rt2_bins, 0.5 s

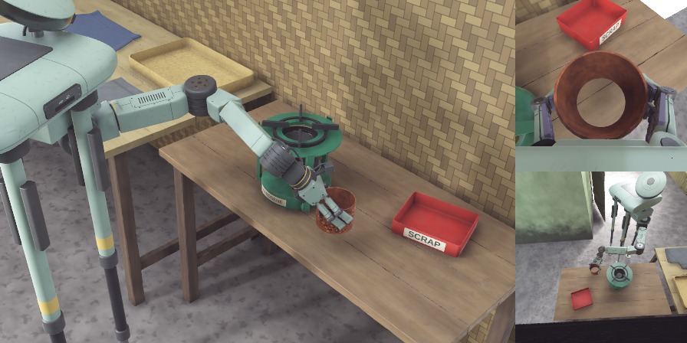R 384 -714 866, 36 -62 -69, -87 -50 0, 100. Base. Camera -905 -1003 1901, 76 31 -58, 39 -92 2

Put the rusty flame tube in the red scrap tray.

0 128 128 128 128 128 128 54 87 67 143
